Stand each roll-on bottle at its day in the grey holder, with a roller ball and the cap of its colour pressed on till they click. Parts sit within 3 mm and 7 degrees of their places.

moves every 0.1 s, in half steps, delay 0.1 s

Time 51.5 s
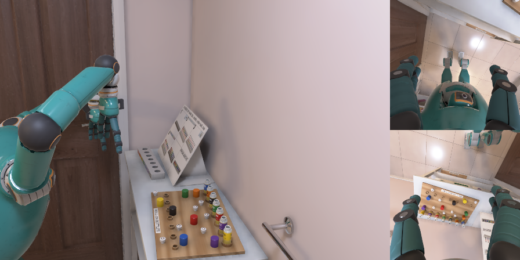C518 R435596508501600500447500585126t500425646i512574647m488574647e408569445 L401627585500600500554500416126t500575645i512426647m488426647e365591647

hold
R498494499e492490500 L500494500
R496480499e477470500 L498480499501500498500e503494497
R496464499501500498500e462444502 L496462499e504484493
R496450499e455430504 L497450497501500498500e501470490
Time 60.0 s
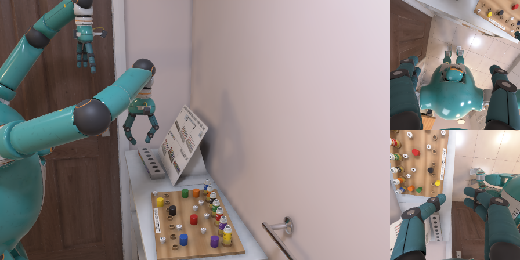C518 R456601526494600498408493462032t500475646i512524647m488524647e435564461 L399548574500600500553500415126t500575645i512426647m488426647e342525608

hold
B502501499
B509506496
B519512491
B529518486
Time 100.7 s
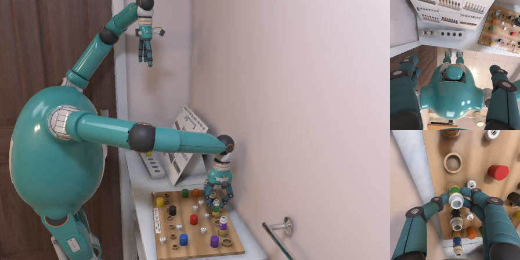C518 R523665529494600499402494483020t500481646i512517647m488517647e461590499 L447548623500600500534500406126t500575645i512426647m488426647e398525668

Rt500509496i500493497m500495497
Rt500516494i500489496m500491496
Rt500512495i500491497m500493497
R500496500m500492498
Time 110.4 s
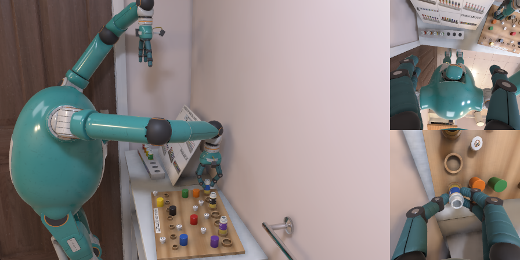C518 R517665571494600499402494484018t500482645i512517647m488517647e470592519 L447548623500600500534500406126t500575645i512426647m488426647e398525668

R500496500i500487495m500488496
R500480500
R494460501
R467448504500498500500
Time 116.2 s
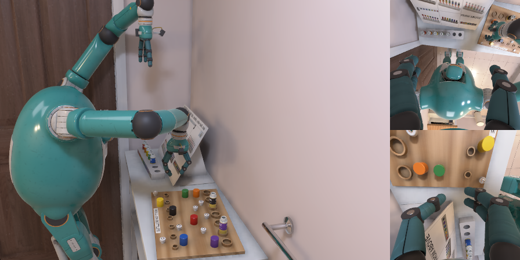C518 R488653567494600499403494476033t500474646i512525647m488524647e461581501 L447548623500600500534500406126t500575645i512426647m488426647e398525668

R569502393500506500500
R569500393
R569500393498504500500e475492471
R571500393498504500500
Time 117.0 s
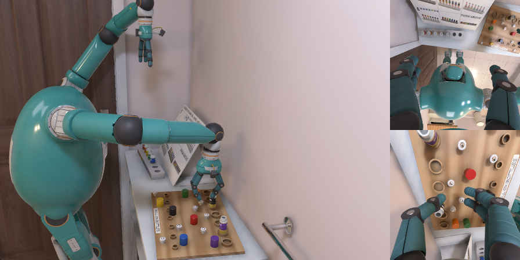C518 R515653522493600500402493482033t500474646i512525647m488524647e453582490 L447548623500600500534500406126t500575645i512426647m488426647e398525668

R559504410
R549506427498502498500
R534506452
R519506472
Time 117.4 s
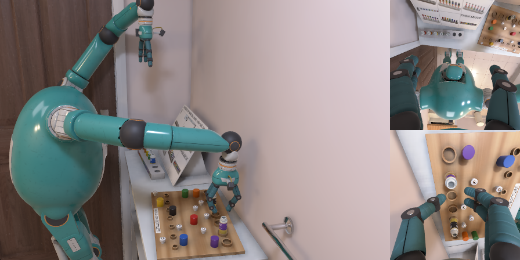C518 R526654504493600499402493484033t500474646i512525647m488524647e457586493 L447548623500600500534500406126t500575645i512426647m488426647e398525668

R510504487
hold
hold
hold
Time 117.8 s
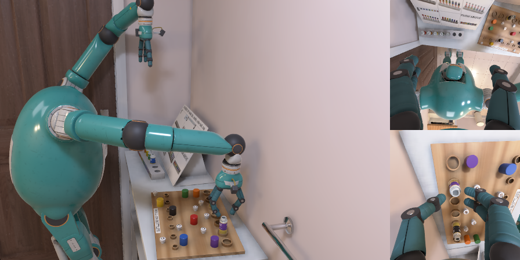C518 R528654502494600499402494484033t500474646i512525647m488524647e458587495 L447548623500600500534500406126t500575645i512426647m488426647e398525668

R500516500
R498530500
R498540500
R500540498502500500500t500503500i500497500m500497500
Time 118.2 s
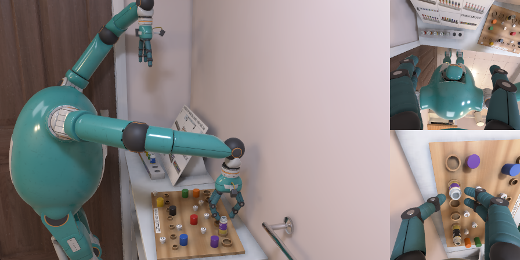C518 R528660501494600498402494484033t500474646i512525647m488524647e458589495 L447548623500600500534500406126t500575645i512426647m488426647e398525668

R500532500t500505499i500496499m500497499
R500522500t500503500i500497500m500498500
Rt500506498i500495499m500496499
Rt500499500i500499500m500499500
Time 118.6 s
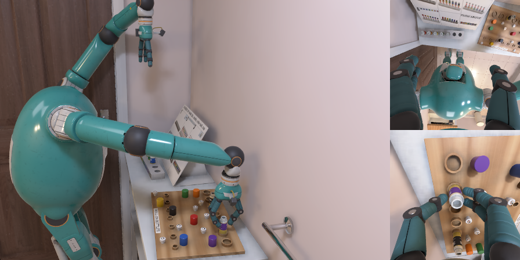C518 R528665501494600499402494484027t500478645i512522647m488522646e459592495 L447548623500600500534500406126t500575645i512426647m488426647e398525668

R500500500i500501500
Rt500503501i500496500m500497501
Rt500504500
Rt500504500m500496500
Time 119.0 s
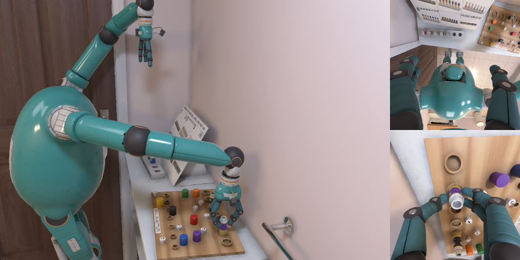C518 R528665501494600499402494484022t500480645i512519646m488520647e459592495 L447548623500600500534500406126t500575645i512426647m488426647e398525668

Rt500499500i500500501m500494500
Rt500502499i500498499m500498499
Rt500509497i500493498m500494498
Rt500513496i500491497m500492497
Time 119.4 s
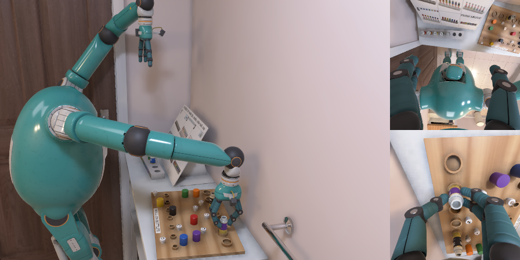C518 R528665501494600499402494484020t500480645i512517647m488517647e459592495 L447548623500600500534500406126t500575645i512426647m488426647e398525668

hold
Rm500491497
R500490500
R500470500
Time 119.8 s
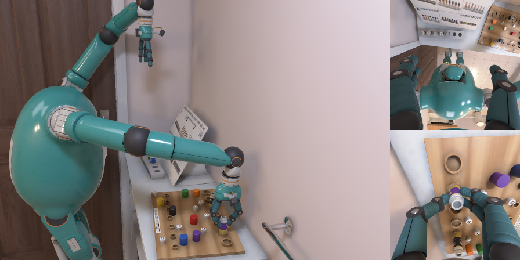C518 R528665501494600499402494484017t500483645i512517646m488517647e459592495 L447548623500600500534500406126t500575645i512426647m488426647e398525668

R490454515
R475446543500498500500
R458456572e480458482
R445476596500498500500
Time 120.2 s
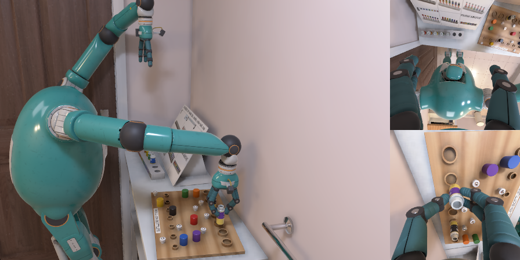C518 R524655507494600499402494483017t500483645i512517646m488517647e457587493 L447548623500600500534500406126t500575645i512426647m488426647e398525668

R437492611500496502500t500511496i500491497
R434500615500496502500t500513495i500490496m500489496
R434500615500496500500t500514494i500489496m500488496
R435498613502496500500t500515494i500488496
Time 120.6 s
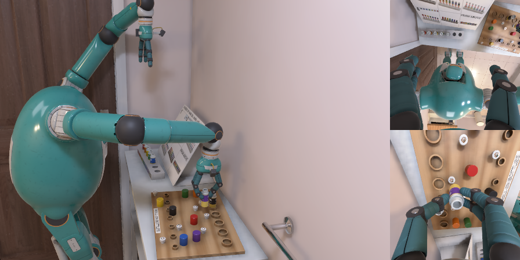C518 R511654531494600498402494481017t500483645i512516646m488517647e454582491 L447548623500600500534500406126t500575645i512426647m488426647e398525668

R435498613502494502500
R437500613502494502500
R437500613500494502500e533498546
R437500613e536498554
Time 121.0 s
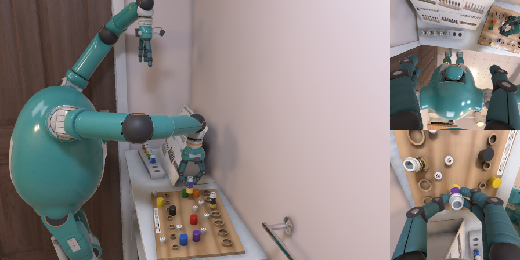C518 R496654559494600498403494476017t500483645i512516646m488517647e460582499 L447548623500600500534500406126t500575645i512426647m488426647e398525668

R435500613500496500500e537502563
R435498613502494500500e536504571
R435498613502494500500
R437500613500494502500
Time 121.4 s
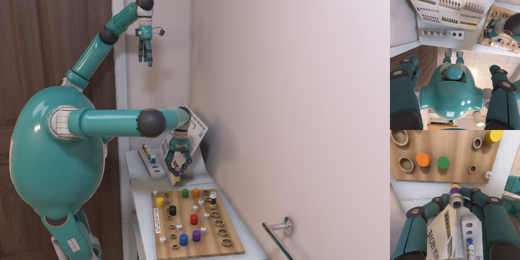C518 R484654581494600498404494473017t500483645i512516646m488517647e466582510 L447548623500600500534500406126t500575645i512426647m488426647e398525668

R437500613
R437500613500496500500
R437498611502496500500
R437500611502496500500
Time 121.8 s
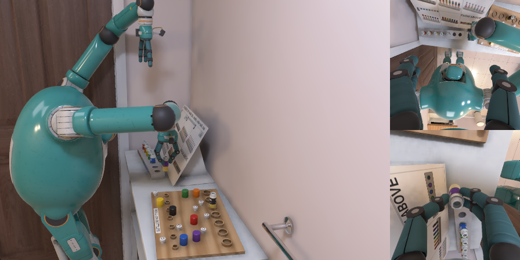C518 R470654606494600497405494470017t500483645i512516646m488517647e473584531 L447548623500600500534500406126t500575645i512426647m488426647e398525668

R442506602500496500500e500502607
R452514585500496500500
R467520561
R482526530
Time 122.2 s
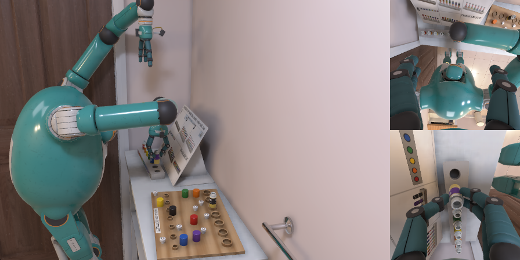C518 R458656627494600497406493467017t500483645i512516646m488517647e472586557 L447548623500600500534500406126t500575645i512426647m488426647e398525668

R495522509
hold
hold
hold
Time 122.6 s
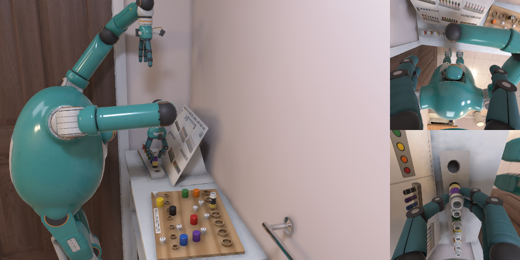C518 R458659629494600498406494467017t500483645i512516646m488517647e472588558 L447548623500600500534500406126t500575645i512426647m488426647e398525668

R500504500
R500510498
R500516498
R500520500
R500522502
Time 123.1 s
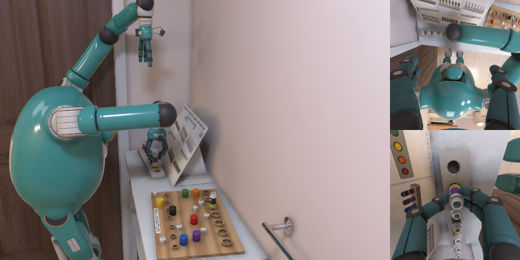C518 R458661628494600498406494467017t500483645i512516646m488517647e472589558 L447548623500600500534500406126t500575645i512426647m488426647e398525668

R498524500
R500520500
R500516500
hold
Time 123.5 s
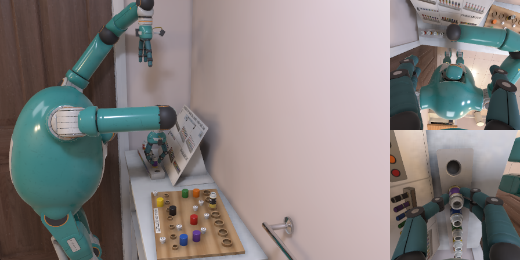C518 R457666629494600498406494467017t500483645i512516646m488517647e472592559 L447548623500600500534500406126t500575645i512426647m488426647e398525668

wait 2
Rt500511496i500491497m500491497
R500500500t500504499i500497499m500497499
Rt500499500i500501500m500501500
R500500500t500498500i500502500m500502500
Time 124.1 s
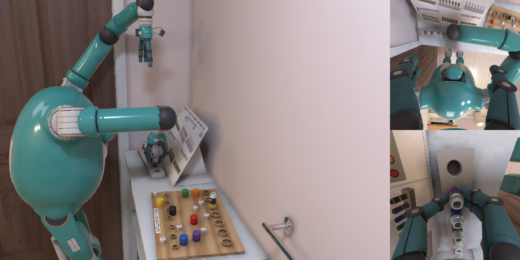C518 R458666629494600498406494467019t500482645i512517647m488518647e472592559 L447548623500600500534500406126t500575645i512426647m488426647e398525668

R500498500t500497500i500503500m500503500
R500494500t500496500i500504500m500504500
R502476498t500494500i500506500m500506500
R505458493t500496500m500504500
R514442469500502500500
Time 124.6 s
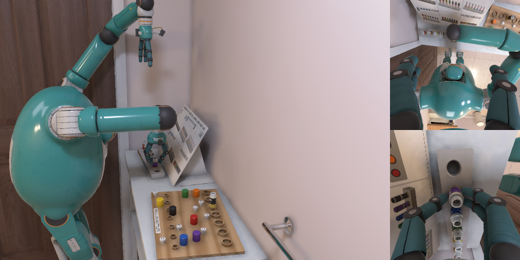C518 R458664628494600498406494467028t500477645i512522647m488522647e473591558 L447548623500600500534500406126t500575645i512426647m488426647e398525668

R525440442500504500500t500499500i500501500
R543460410500504500500
R553484387500504500500
R556498378500506502500
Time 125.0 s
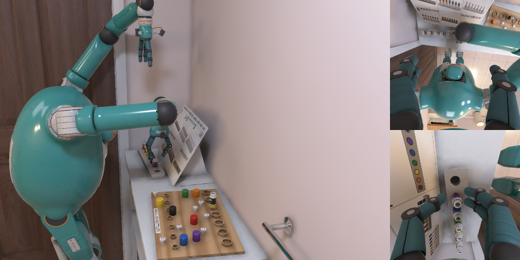C518 R463653617495600498405494469033t500475645i512524647m488524647e473584545 L447548623500600500534500406126t500575645i512426647m488426647e398525668

R556500380500506502500
R558502382500506500500e471488388
R562500382498508500500e463486399
R571500387498508500500e464490413
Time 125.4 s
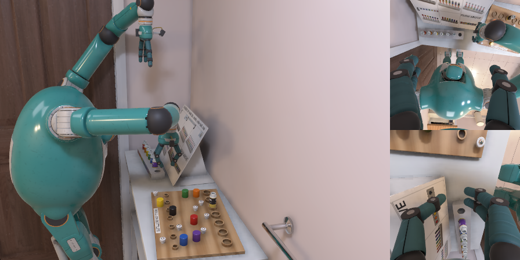C518 R475653590494600499404494473033t500475645i512524647m488524647e470583518 L447548623500600500534500406126t500575645i512426647m488426647e398525668

R581502395500506500500
R592504404500506500500
R601498413498508500500
R602500415498506500500
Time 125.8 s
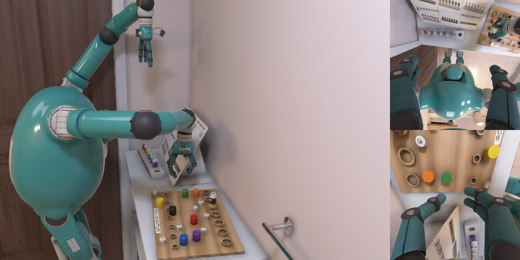C518 R495653565494600499402494479033t500475645i512524647m488524647e462582501 L447548623500600500534500406126t500575645i512426647m488426647e398525668

R602502417500506498500
R591504426
R575506440498504498500
R553506462
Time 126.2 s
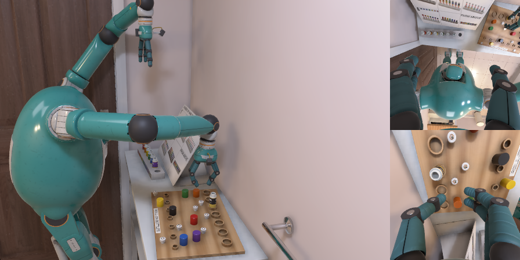C518 R515653547493600500402493483033t500475645i512524647m488524647e462585501 L447548623500600500534500406126t500575645i512426647m488426647e398525668

R531506477
R513506489
hold
hold
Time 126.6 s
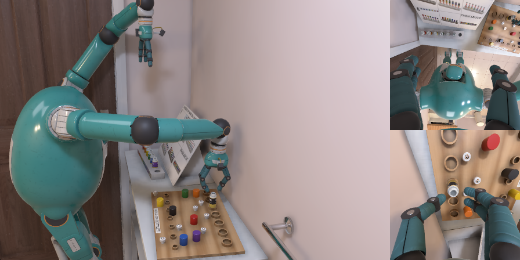C518 R521654543494600499402494484033t500475645i512524647m488524647e463586503 L447548623500600500534500406126t500575645i512426647m488426647e398525668

R500500502500500500500
hold
R500502500
R502514500
R504528502
R504538502
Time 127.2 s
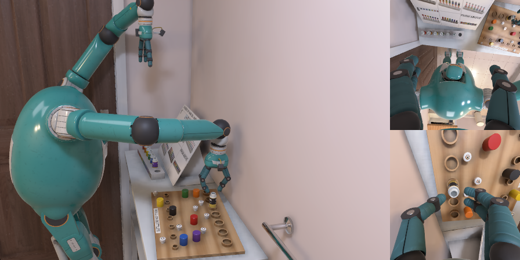C518 R521656543494600499402494484033t500475645i512524647m488524647e463586503 L447548623500600500534500406126t500575645i512426647m488426647e398525668

R502540502t500503500i500497500m500497500
R500534502t500504499i500497499m500496499e504508504
R500522500t500502500i500498500m500498500e502502504
R500508500t500505499i500496499m500496499
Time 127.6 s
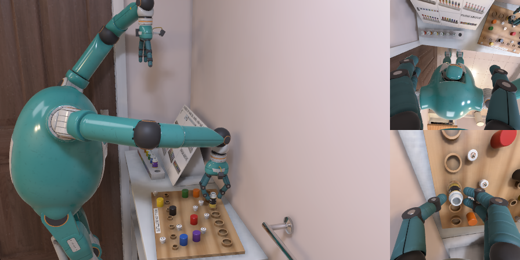C518 R521664543494600499402494484029t500477645i512523646m488522647e464589504 L447548623500600500534500406126t500575645i512426647m488426647e398525668

Rt500499500i500501500m500500501
R498502500t500499500i500500501m500501500
Rt500503501i500497501m500497500
Rt500504501m500495500
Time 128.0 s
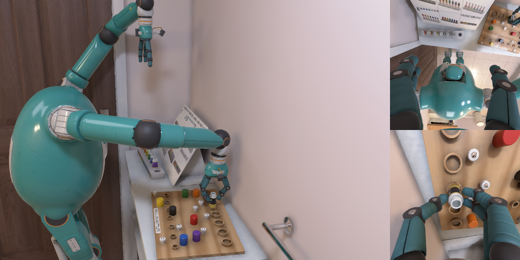C518 R521665543494600499402494483027t500478645i512522646m488521647e464590504 L447548623500600500534500406126t500575645i512426647m488426647e398525668

R500500500t500504500i500494500m500495500
Ri500494500m500495500
Rt500501500i500497500m500500499
Rt500507497i500496498m500496498
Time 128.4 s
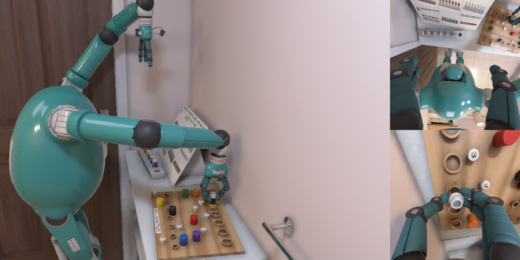C518 R521665543494600499402494484020t500480646i512517647m488517647e464590504 L447548623500600500534500406126t500575645i512426647m488426647e398525668

Rt500514495i500492496m500492497
Rt500516494i500490496m500489497
Rt500514495
R500496500i500489496m500489496
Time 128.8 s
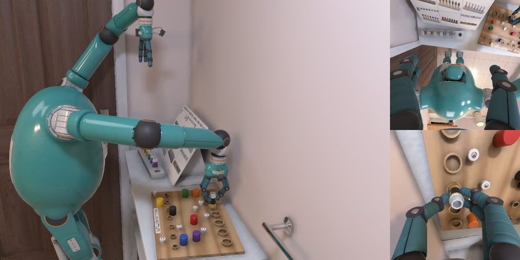C518 R521665543494600499402494484017t500483645i512517647m488516646e464590504 L447548623500600500534500406126t500575645i512426647m488426647e398525668

R500482500
R498464504t500514494
R478450518500498500500
R454448535i500488496m500489496
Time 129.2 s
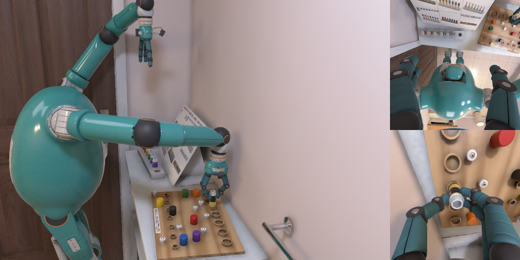C518 R521661543494600499402494484017t500483645i512517647m488516646e464588504 L447548623500600500534500406126t500575645i512426647m488426647e398525668

R429464556500496500500t500515494
R411484570500494502500m500488496
R403496577500494502500
R402500579500494502500
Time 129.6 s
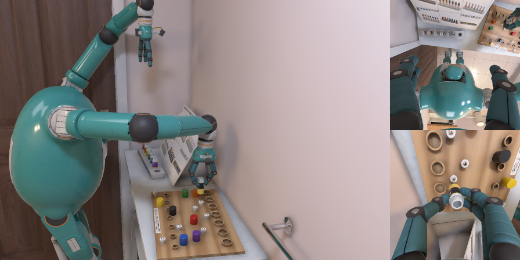C518 R507654555494600499402494480017t500483645i512517647m488516646e462583501 L447548623500600500534500406126t500575645i512426647m488426647e398525668

R404500582500494502500
R408500584500492500500e518494534
R415500591502492500500e524494551
R422500598502494502500
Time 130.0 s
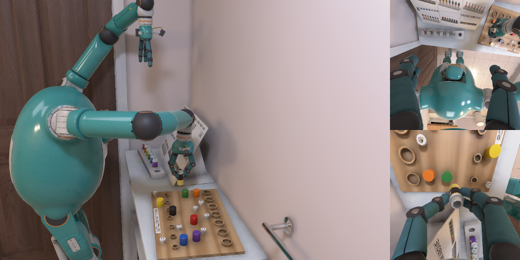C518 R485654575495600498403495475017t500483645i512517647m488516646e466582509 L447548623500600500534500406126t500575645i512426647m488426647e398525668

R434498605500494502500
R441500608500494502500
R445500610500494500500
R447502607500494500500
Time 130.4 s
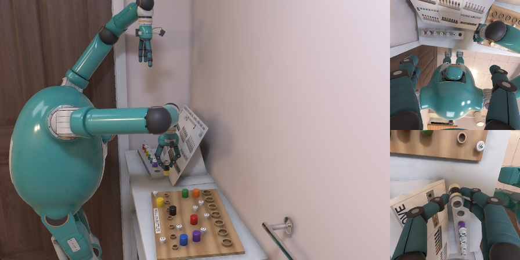C518 R472654595494600498404494471017t500483645i512517647m488516646e471583523 L447548623500600500534500406126t500575645i512426647m488426647e398525668

R455510589502494500500
R466520569502496500500
R481524540
R492522517
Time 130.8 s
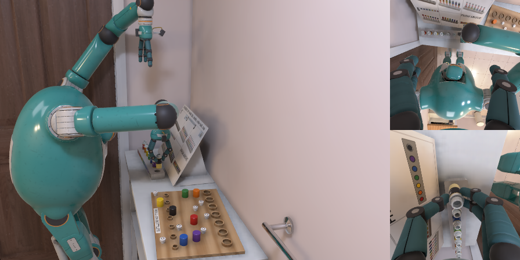C518 R463656615494600498406494467017t500483645i512517647m488516646e474586543 L447548623500600500534500406126t500575645i512426647m488426647e398525668

R498514504
Re500496502
hold
hold
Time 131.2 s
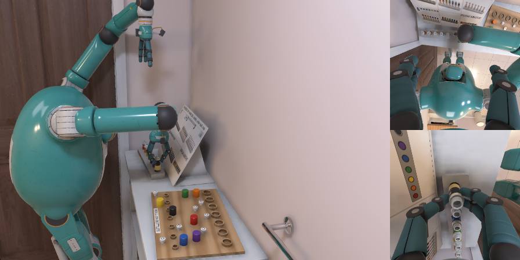C518 R461659617494600498406494467017t500483645i512517647m488516646e474587546 L447548623500600500534500406126t500575645i512426647m488426647e398525668

R500504500
R500510502
R498516502
R498518500
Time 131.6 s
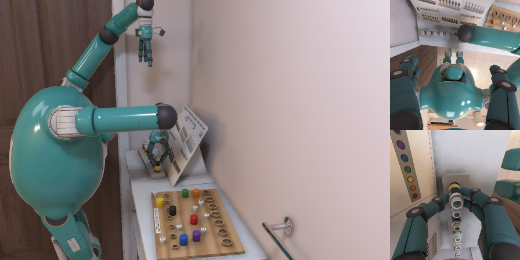C518 R461660617494600498406494467017t500483645i512517647m488516646e474588546 L447548623500600500534500406126t500575645i512426647m488426647e398525668

R500522500
R500524500
R500522500
R500516500
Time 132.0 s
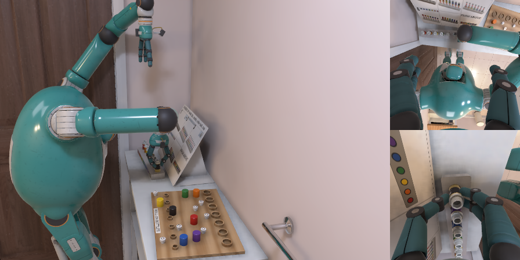C518 R461665617494600498406494467017t500483645i512517647m488516646e474591547 L447548623500600500534500406126t500575645i512426647m488426647e398525668

R500508500
hold
hold
R500502500t500511496i500490497m500491497
R500500500t500504499i500497499m500497499
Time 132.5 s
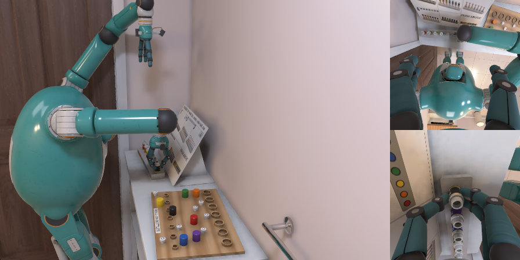C518 R461666617494600498406494467017t500483645i512517647m488516646e474591547 L447548623500600500534500406126t500575645i512426647m488426647e398525668

Rt500499500i500501500m500501500
R500500500t500498500i500502500m500502500
R500498500t500497500i500503500m500503500
R500494500t500496500i500504500m500504500
R500476496t500494500i500506500m500506500
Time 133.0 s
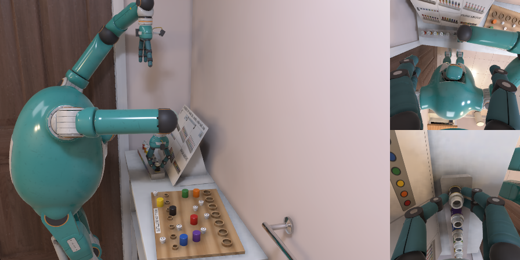C518 R461666617494600498406494467023t500479646i512519647m488519647e474591547 L447548623500600500534500406126t500575645i512426647m488426647e398525668

R499460488t500496500
R501454454
R504462414t500501500i500499500m500499500
R504478382t500505499i500495499m500496499
